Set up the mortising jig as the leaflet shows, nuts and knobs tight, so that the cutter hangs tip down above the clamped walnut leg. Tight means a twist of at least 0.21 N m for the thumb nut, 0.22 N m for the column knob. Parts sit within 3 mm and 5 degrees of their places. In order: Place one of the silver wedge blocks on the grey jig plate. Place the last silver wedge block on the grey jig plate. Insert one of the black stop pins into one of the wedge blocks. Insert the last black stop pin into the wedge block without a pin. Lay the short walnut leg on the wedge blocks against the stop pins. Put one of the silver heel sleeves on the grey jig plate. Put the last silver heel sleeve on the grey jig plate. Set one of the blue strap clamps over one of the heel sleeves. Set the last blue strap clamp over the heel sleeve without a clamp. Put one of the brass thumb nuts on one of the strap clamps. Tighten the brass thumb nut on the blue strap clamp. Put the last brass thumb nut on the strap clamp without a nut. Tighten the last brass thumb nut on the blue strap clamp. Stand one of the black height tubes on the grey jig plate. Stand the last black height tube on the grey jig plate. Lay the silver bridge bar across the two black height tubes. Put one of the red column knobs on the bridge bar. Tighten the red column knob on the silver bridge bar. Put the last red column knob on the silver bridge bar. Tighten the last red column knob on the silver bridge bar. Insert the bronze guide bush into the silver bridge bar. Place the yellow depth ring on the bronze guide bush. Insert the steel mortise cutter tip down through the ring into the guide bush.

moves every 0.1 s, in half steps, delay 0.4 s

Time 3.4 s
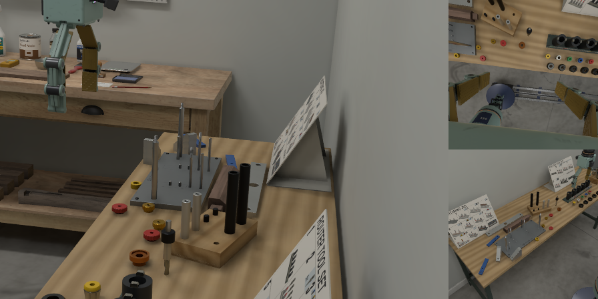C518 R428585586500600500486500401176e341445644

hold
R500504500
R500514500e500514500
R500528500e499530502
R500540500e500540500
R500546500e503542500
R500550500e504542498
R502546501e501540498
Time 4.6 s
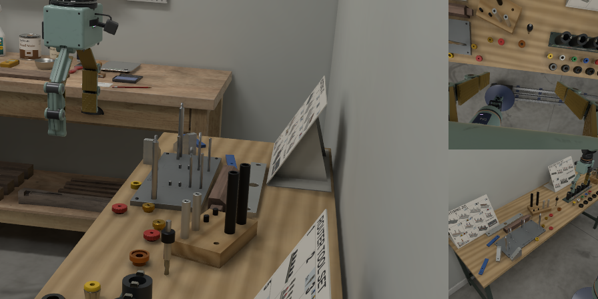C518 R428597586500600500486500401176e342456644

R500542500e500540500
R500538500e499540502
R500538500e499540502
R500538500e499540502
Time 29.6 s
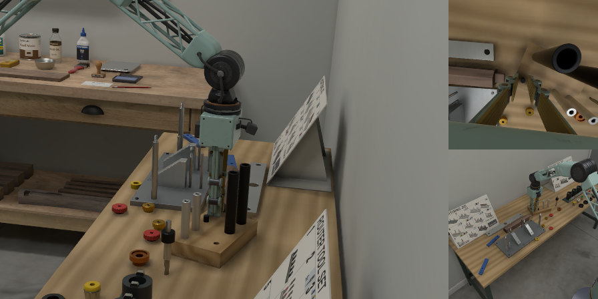C518 R504660641500600500481500402028e402519660

hold
hold
hold
hold
hold
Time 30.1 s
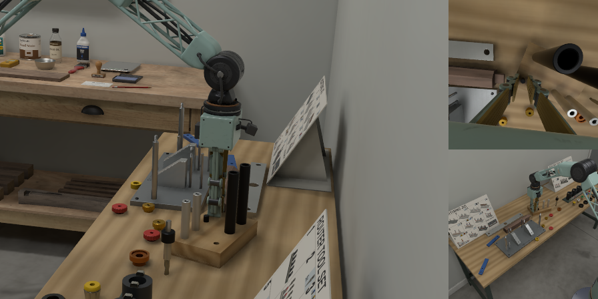C518 R504660641500600500481500402019e402519660

hold
R500488500
R500472500
R500450500
R500432500
R497412500
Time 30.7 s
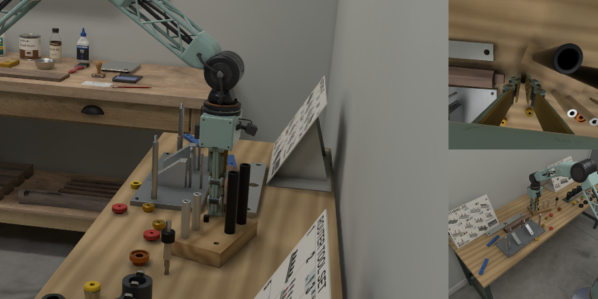C518 R504660641500600500481500402012e402519660

R500404500
R500412500
R500432500
R500456500
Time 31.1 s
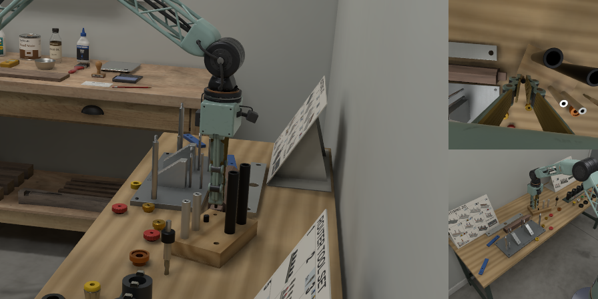C518 R504650641501600500481500402012e398515661

R502474501
R500492500
hold
R501500498
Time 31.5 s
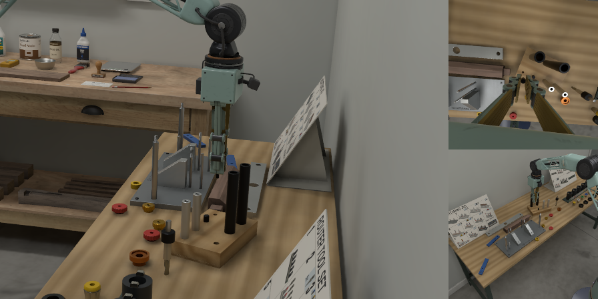C518 R504633641501600500481500402012e393509662

hold
R500500500 B500500501
B500500509
B500500523
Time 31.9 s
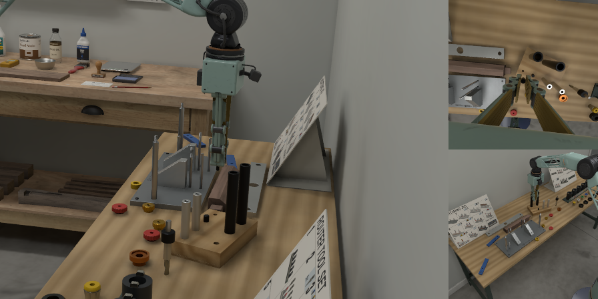C518 R503628641500600500481500402012e392509662

B500500539
B500500552
B500500561
B500500567
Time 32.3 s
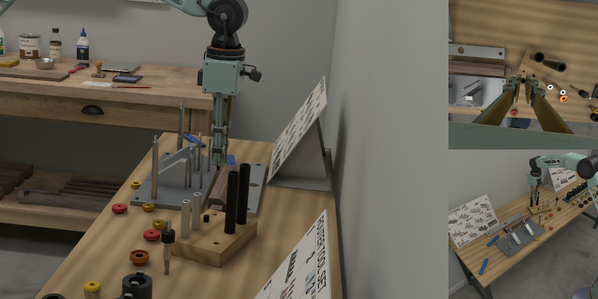C518 R504628643500600500482500402012e393509663

B500500569
R500500500501500498500 B500500565
B500500557
B500500547
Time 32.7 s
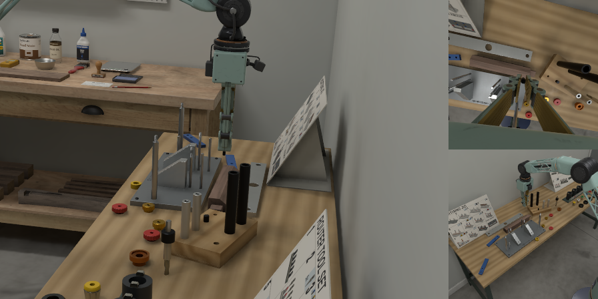C518 R508628677500600500497500400012e395509681

B500500533
B500500517
hold
hold
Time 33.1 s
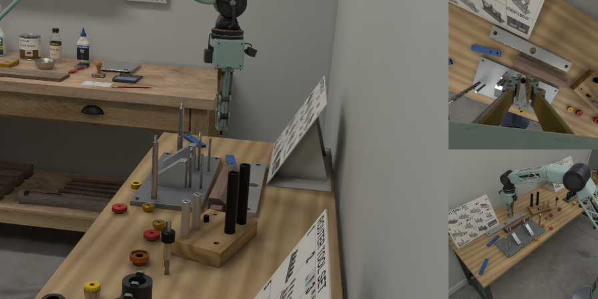C518 R504628723500600498517498401012e393509705

hold
hold
hold
R499488502
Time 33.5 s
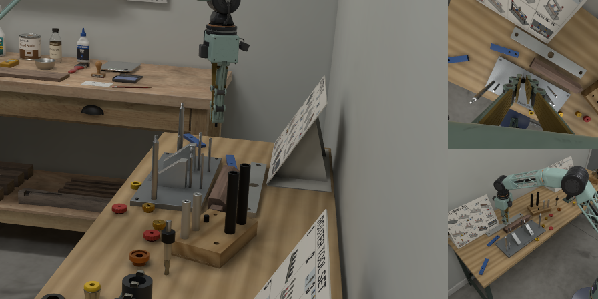C518 R501628738501600499523499403012e391509712

R494478500500500497500
R480474502499500492500
R463480503498502487500
R444496505498502480500
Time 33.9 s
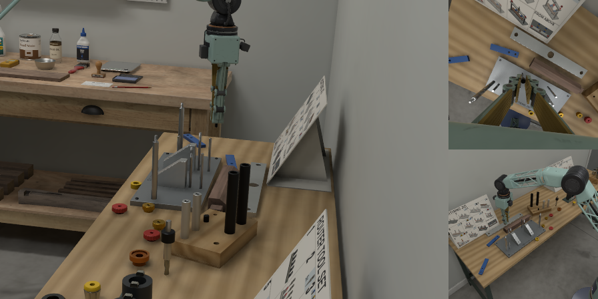C518 R501628737500600500523500403012e391509711

R431514507496502473500
R420524508496502471500
R414528509496502471500
R417530508495504472500
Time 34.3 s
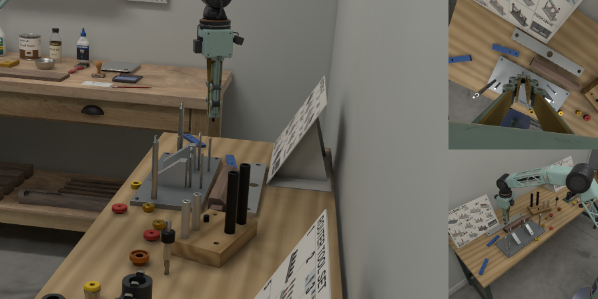C518 R497623738506600499522498403012e383503711

R427526509497504476500
R437522507496502481500
R445520503497502485500
R453518503498502487500
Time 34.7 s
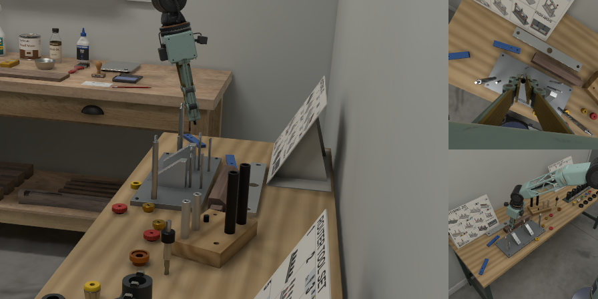C518 R481629739528596497520491402012e361487711

R461516503499502489500
R466516506499502489500
R471518504498502490500
R475522502498500493500
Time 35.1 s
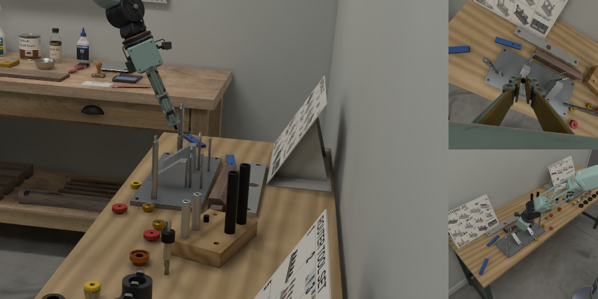C518 R466634741545589494516486402012e346480712

R479526500499500492500
R484534500499502492500
R493544502499502492500
R502550501
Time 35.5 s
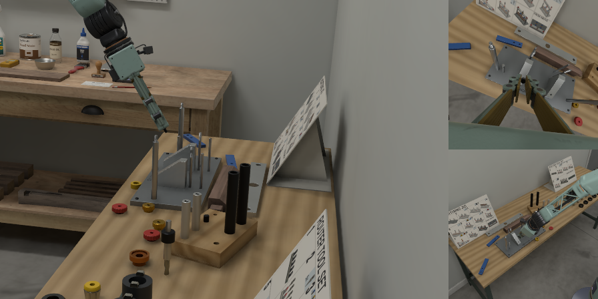C518 R458637742553584493513483402012e342479713

R510546498500500497500
R515534497
R513520498
R506508500
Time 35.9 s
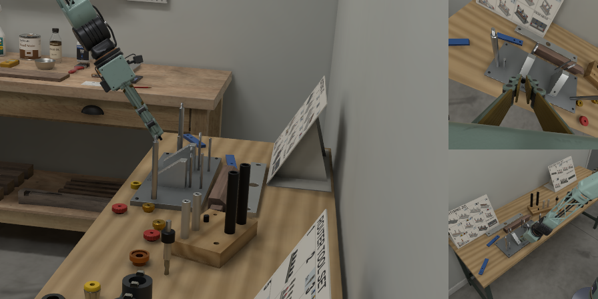C518 R455645742558581492511482402012e344481717

hold
R500502500
hold
hold
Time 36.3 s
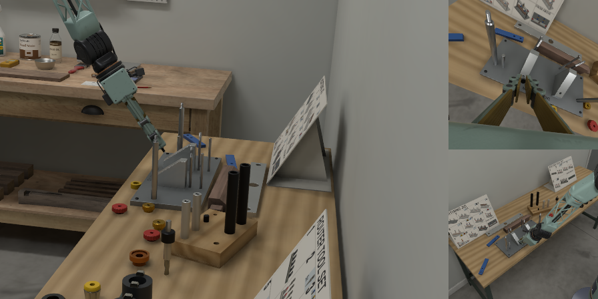C518 R458653742559580492511482402012e352485720

R507506498
R513514498
R516518500
R513514500
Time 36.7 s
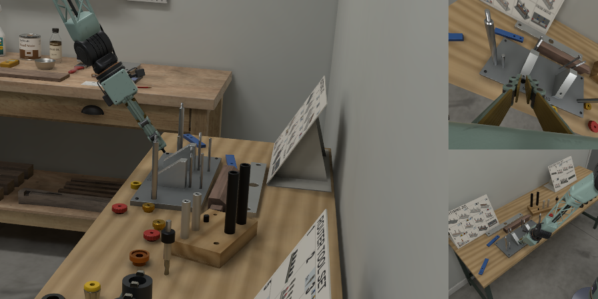C518 R458653742560580492511482402012e352485720

R511514499
R511514499
R510512498
R508510499
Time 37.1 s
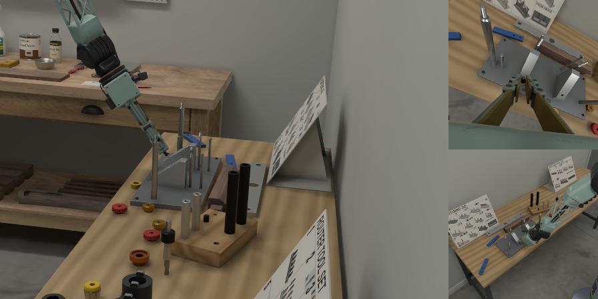C518 R460655741559580492511482402012e355487721

hold
hold
R501502498500500500514
hold
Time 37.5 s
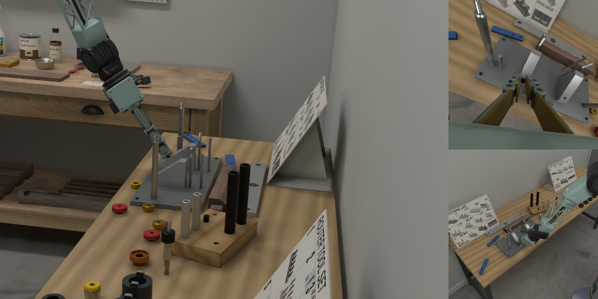C518 R462659741559580492511482402012e359489722

hold
hold
hold
R500500500
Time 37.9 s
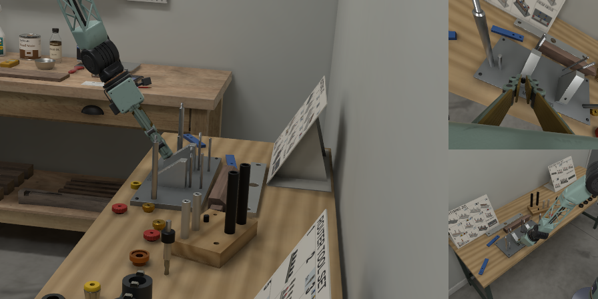C518 R463659741560580492511482402012e359489722

hold
R493490502
R484476500
R477454496
R479440488500498503500
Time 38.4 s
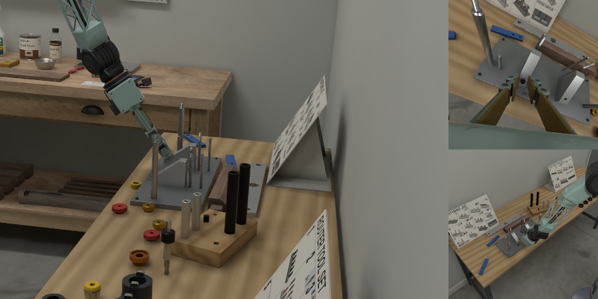C518 R463659741560580492511482402027e360489722

R489446470499498507500
R504460451497496510504
R515476445498496512500
R519484440499496510500
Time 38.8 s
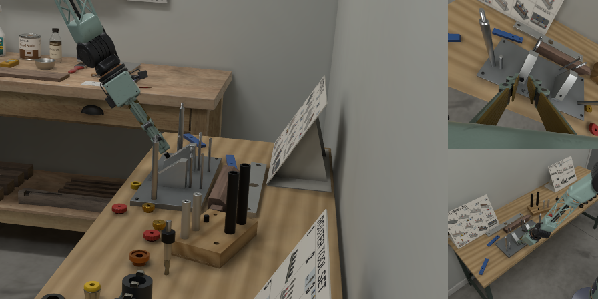C518 R459652740560580492511482402027e354486720

R523492441498496509497
R521496444497496510500
R520496449497496510500
R518496450498496509500
